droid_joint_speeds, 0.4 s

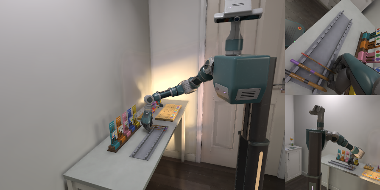R joints 16 58 -28 84 71 -70 -56, 442 -394 23, -16 -35 -92, 44 81 -38, 7, tips 17 31 107, 18 63 108, 7 43 74, -10 40 66, -21 39 59. Torso joints 792. Base. Camera 524 851 625, -3 -96 -26, -100 4 -5

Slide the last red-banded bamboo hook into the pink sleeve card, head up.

[0.01, -0.03, -0.01, -0.05, -0.01, 0.01, -0.03, 0.94, 0.000, 0.007, 0.001, 0.000, -0.008, 0.000, 0.000, 0.000, 0.000, 0.000, 0.000, 0.000, 0.000, 0.000, 0.000, 0.000, 0.000, 0.000, 0.000]
